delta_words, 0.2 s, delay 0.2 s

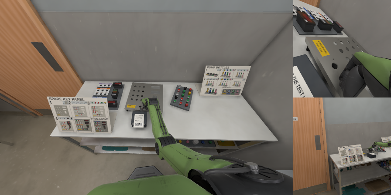R -14 722 490, 0 100 1, -37 -2 93, 0, tips 21 44 80, 17 48 125, 6 44 74, -10 40 66. Base. Camera 779, 0 77 64, 100 0 0

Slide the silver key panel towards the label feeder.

R left 1 down 1 near 10 tipnear 1t500500500i505472485m500500500r500500500 B500500500
